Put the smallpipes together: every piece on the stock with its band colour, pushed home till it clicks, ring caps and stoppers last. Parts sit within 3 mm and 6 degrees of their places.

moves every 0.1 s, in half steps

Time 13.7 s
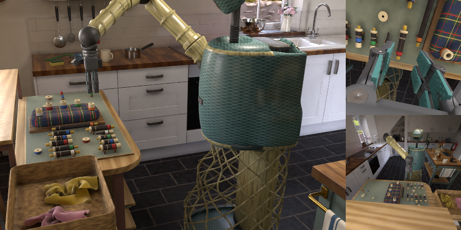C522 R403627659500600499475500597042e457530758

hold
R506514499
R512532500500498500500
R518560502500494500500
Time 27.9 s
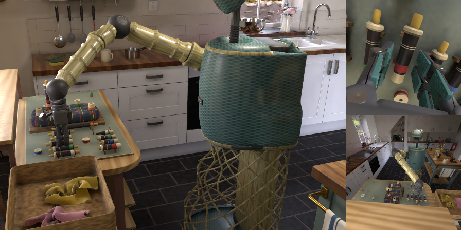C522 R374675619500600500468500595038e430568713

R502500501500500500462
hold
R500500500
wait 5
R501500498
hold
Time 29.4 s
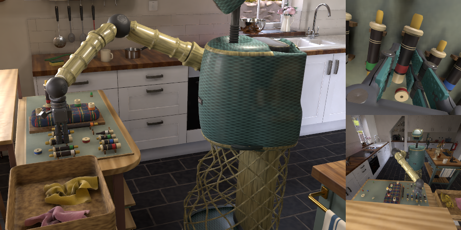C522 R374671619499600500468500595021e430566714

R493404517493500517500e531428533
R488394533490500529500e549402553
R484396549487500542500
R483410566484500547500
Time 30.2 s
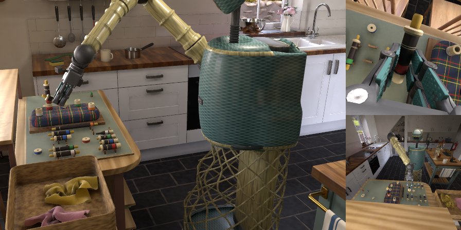C522 R368635646446582482468500595021e457526741

R492466571490500529500e568440509
R490472566491502528500e548462522
R491470561491502528500e516500570
R490470566491500528500
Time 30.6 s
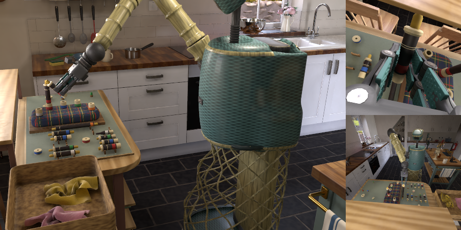C522 R366628661429566476468500595021e467519750

R488466573489500531500
R488460573489500536500e492560643
R488456581488500540500e510546619
R487454589486500543500e525532600
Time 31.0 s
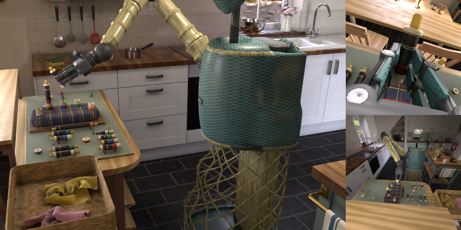C522 R364620678415544472468500595021e467529779

R479456589486500543500e515548601
R468460582486500543500e497584610
R453478557486500539500e476596587
R441496528489500531500e458584542
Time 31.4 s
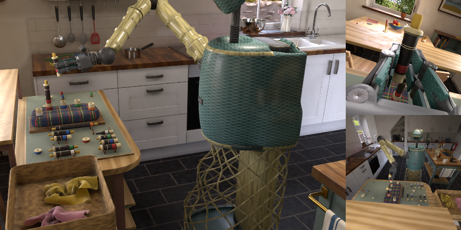C522 R357613695406513468468500595021e468543800

R444506501493502522500e452560507
R460508488496502514500e462538492
R475506491e476520489
R483502496499500504500e486512493
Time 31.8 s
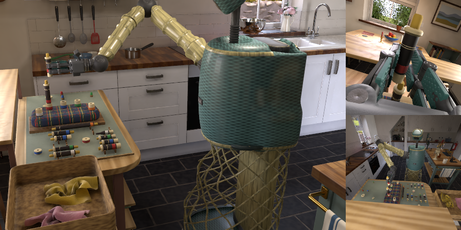C522 R348614695405501469469500595021e460552799

R492502497e492506495
R497502493
hold
R501498498
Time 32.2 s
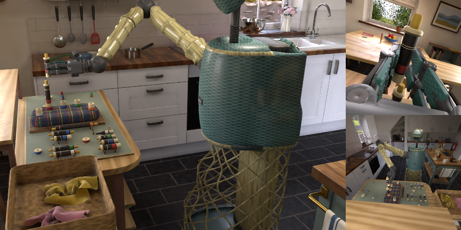C522 R347614694405500468468500595021e459553798

hold
hold
R489506505
R478512512
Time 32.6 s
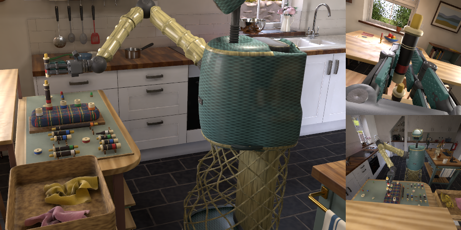C522 R346615695405500468468500595021e458554799

R478518512
R485520512
R493518507
R499516502
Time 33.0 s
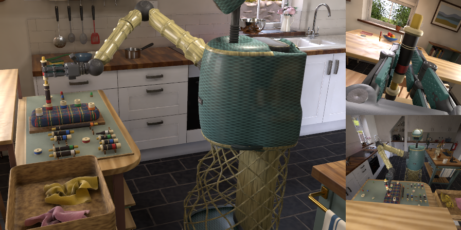C522 R342619698405500468468500595021e456557800

R501516498
R501518498
R501520498
R501522498
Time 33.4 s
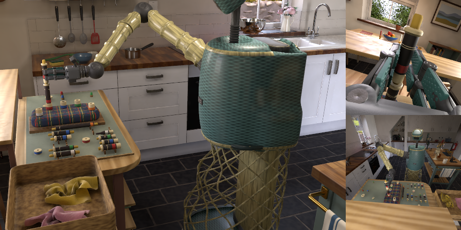C522 R342623697405500468468500595021e455560799

R501524498501500498500e493504496
R500528500501500496500e494500494
R500524500502500494500e496500495
hold
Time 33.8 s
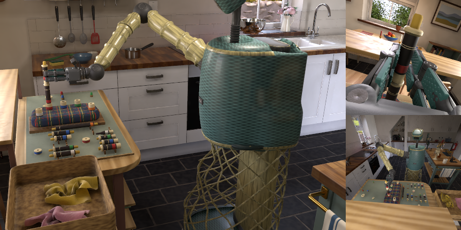C522 R343624697405499468468500595021e454560799

R498524499
hold
R498522499
R498510499499500497500
R500498500
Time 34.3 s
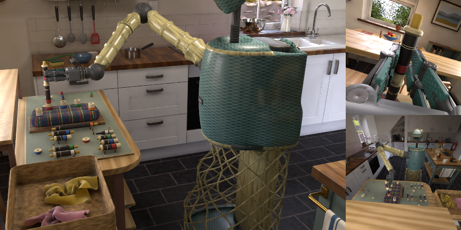C522 R342624697405500468468500595021e454560799

R500496500500500500500
hold
R502496501
hold
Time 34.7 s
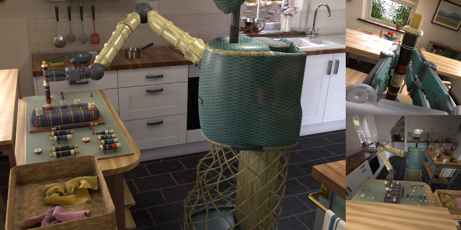C522 R342624697405500468468500595021e454560799

R500496500500500500513
R500496500
hold
hold
hold
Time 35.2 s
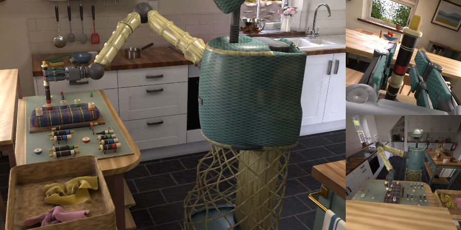C522 R342624698405500468468500595035e455560800

hold
hold
R501500496
R504500498500500500508
R518500502
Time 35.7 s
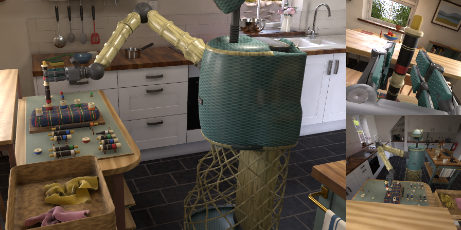C522 R343624697405500468468500595043e455560799

R537498505501502498500
R567498496502512489500e522454485
R591502478504522479500
R598508452508522469500
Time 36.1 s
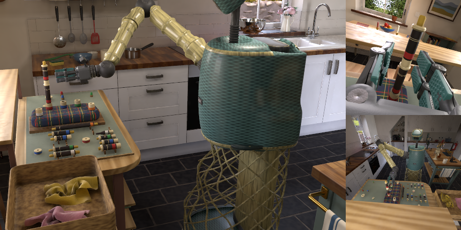C522 R359625695403511478478501598043e459552797

R597516429511518462500
R592522419509514458500
R586524413508510459500e513416389
R583524411508504459500e518424392
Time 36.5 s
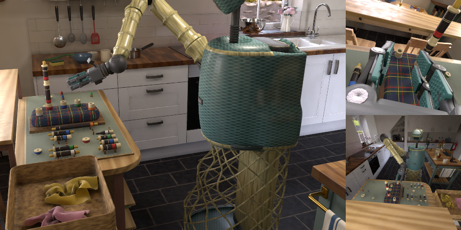C522 R378629678409540488487500599043e461533776

R583524406509500458500e519436398
R581526405510496456500
R577530405508490455500
R569530406507486457500
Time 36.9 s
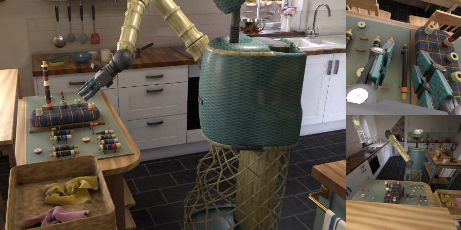C522 R396635657427567488482499598043e465522755

R566532407509486458500
R565538404510486456500e480506432
R565542401510488452500e456530440
R561548404511492450500e439552440
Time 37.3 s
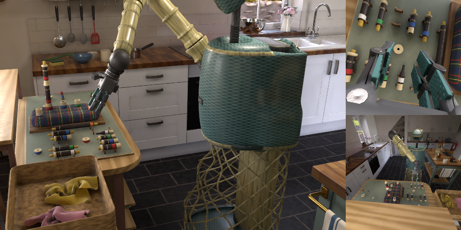C522 R410644636455589489473499596043e461522740

R560550405513492451500e428568438
R560554408513494451500
R557556410511496454500
R551558423511496462500
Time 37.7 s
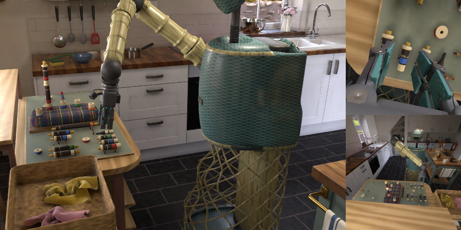C522 R423656616488599497469499595043e446538724

R538554442507496471500
R524538463504498483500
R512520482501500491500
R505508492499500497500
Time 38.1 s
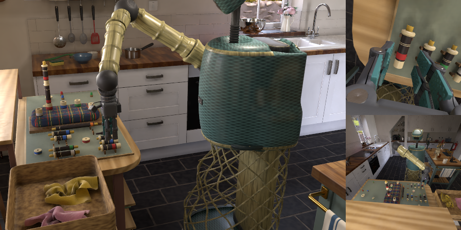C522 R428663609500600500468500595043e439549714

hold
hold
hold
hold
R501516503
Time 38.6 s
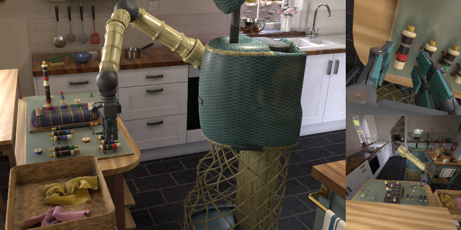C522 R428664609500600500468500595043e439549714

R501534503
R502544501501500498500
R500542500
R500534500
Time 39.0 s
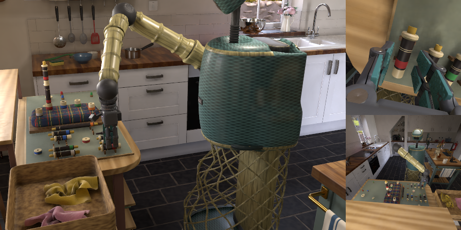C522 R428673609501600500468500595043e437553712

R502524501
R501512498
hold
hold
hold
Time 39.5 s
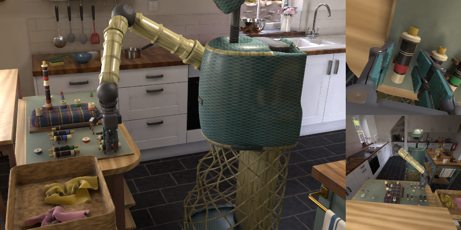C522 R428675609501600500468500595043e436555711

R502498501500500500460
R501500498500500500460
R501500498500500500460
R500500500500500500475
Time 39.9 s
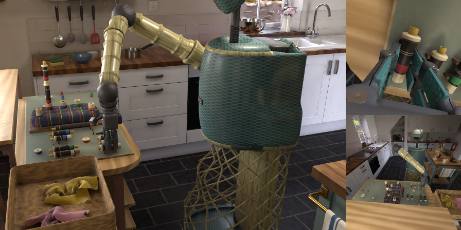C522 R428675609501600500468500595022e436555711

hold
hold
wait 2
R500482500
R499460502499500502500
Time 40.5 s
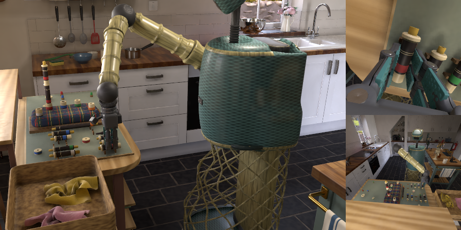C522 R428674609501600500468500595021e437554711

R493428507500504507500
R485402516502506516500
R471390526503510528500
R459394537504514538500
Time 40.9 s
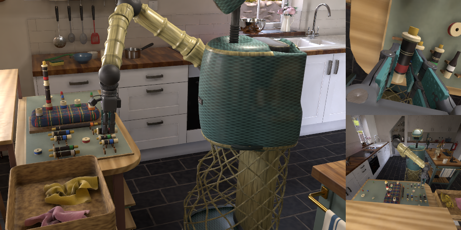C522 R424654613488599501473496596021e445540716

R446404553505516544500
R436416565505518544500
R428426573503516543500
R425432578503516543500
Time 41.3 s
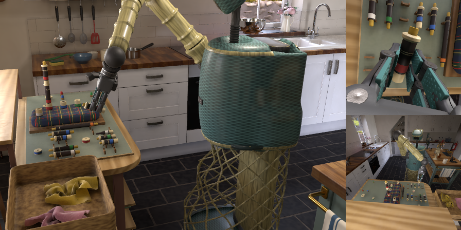C522 R411635626458590506488488598021e463521722

R424436579505518544500e573442505
R424436579506516542500e569448497
R424434579504516541500
R423434581503516543500
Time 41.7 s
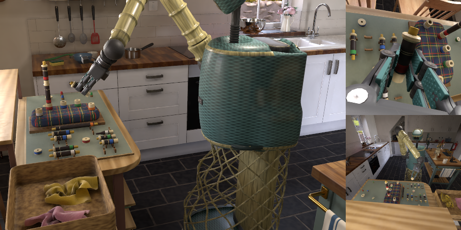C522 R394620644433573515504484599021e477510723

R425436582505516544500
R425434578505518544500
R425434578503518543500
R424436579503516543500
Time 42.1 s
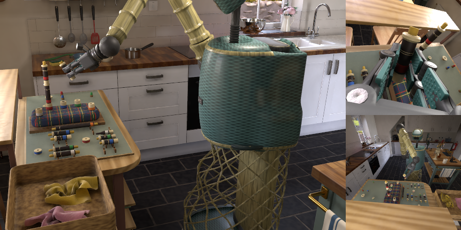C522 R378606661416548526522486597021e485505722

R426436580505516544500
R424436579505516544500
R420446574504516541500
R418462570504514538500e469522475
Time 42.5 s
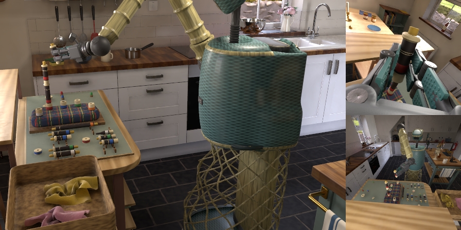C522 R361592679409520537537493593021e484506720

R424484558504510531500
R436502542502508523500
R454510527502506516500
R467510517501504510500
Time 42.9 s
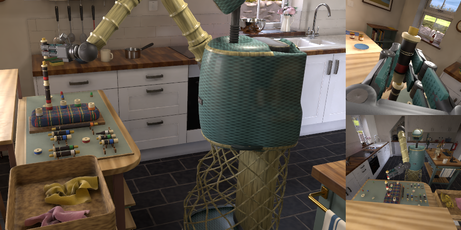C522 R347591689410504544543499590021e475512716

R480508508501502506500
R488504507
R495504504501500503500
hold
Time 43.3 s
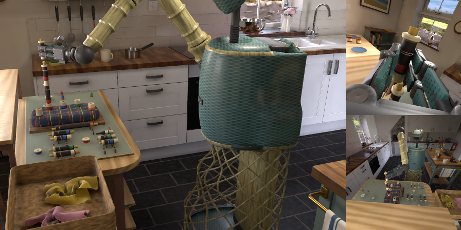C522 R344592691410501544544500590021e472514715

R501500498500500500500
R501498498
hold
R497502508
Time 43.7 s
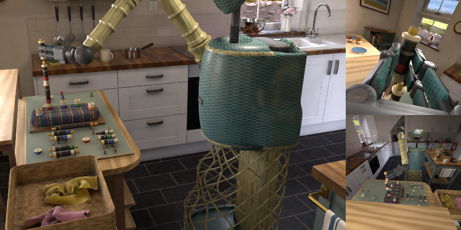C522 R344592691410501544544500590021e472514715

R496508517
R495512518
R497512512
R499514504
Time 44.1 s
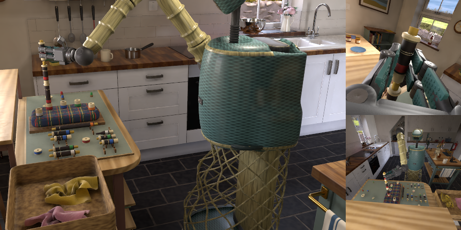C522 R343594694410501544544500590021e471515717

R502514501e496504492
R500516500
R500520500
R500522500
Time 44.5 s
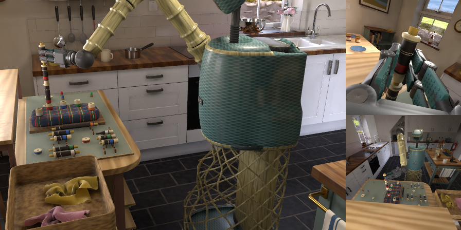C522 R343598694410500544544500590021e469516716

R500522500499500497500
R500524500
R500526500498500496500
R500524500
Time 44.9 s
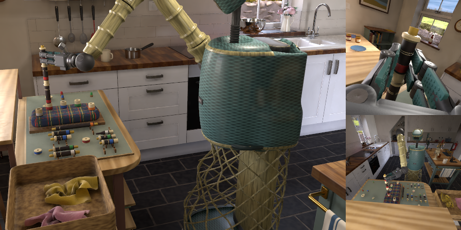C522 R343600694410500544544501590021e467518716

hold
hold
R497510501501500496500
R497498501
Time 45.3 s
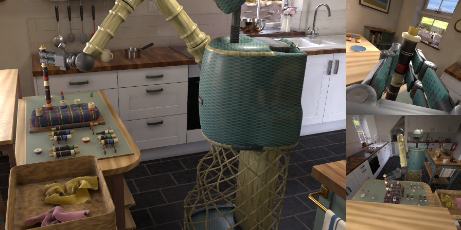C522 R343600694410500544544500590021e467518716

R498496499
R500496500500500500500
hold
R501496498
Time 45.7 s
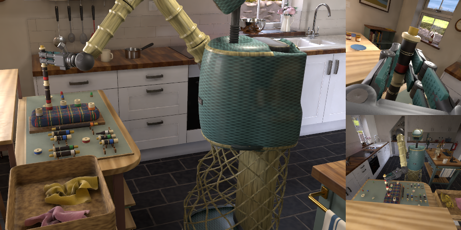C522 R343600694410501544544500590021e468517716

R503496499500500500513
R502496497
hold
hold
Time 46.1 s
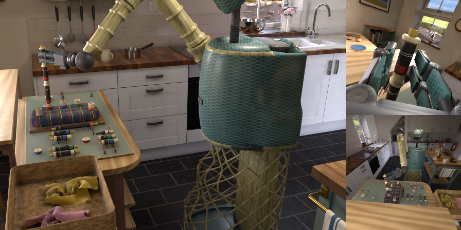C522 R343599694410501544544500590035e468517716

hold
hold
hold
R501500503
hold
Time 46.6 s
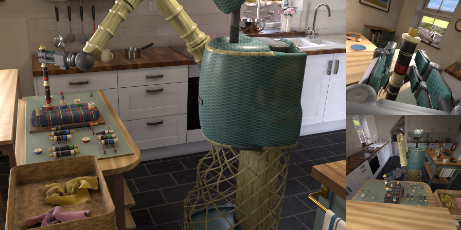C522 R343600694410501544544500590035e468517716

R509498497500500500506
R525496488e516490487
R543488471501496491500
R560474453499492476500
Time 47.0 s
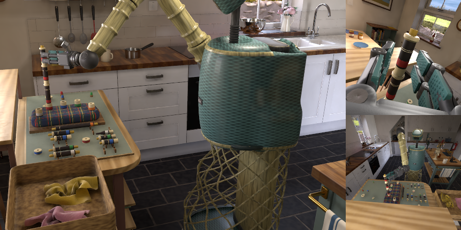C522 R349598690410506542542497591041e472514715

R564470432498488463500
R552482407496484455500
R536502390496482452500
R528522384497480450500
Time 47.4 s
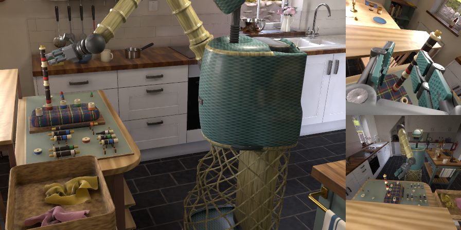C522 R360596669412537531528487595041e482507720

R529540387495480449500
R529554394495480449500
R525568399495480449500
R523578403496480452500
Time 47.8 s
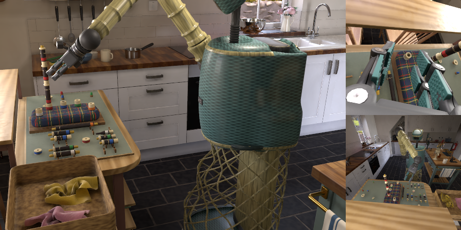C522 R367608646429568518508483598041e473513721

R524584406496480452500
R525584407495480449500
R525586404495480449500
R524586406495482449500
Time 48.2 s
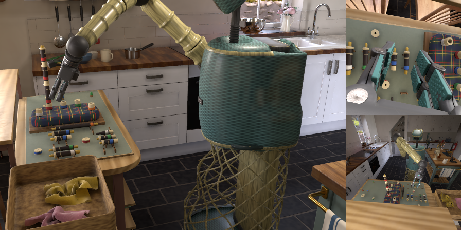C522 R372627625457590507488486598041e454529719

R525586407495482449500
R527586408496480452500
R525590411495482456500
R524594416496486462500
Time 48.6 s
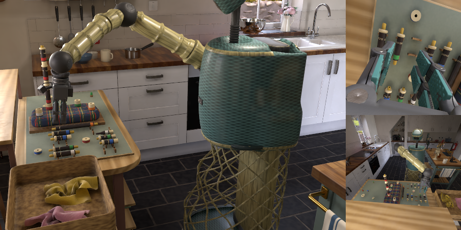C522 R378645605490600501472496596041e438553708

R521594428498490474500
R517586444497494486500
R513562463
R506538480
